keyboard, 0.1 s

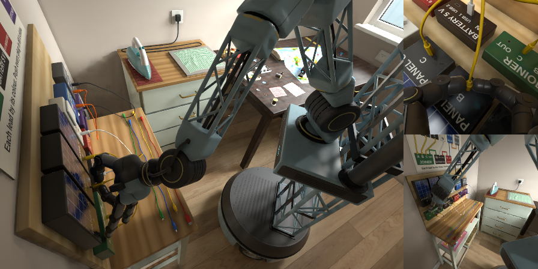R -231 524 253, -82 57 9, 38 65 -66, 5, tips 0 -18 157, 30 125 156, 0 11 159, -30 125 156. Base. Camera 1519, 8 75 66, 99 -10 0

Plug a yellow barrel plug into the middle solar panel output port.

> r1 x5
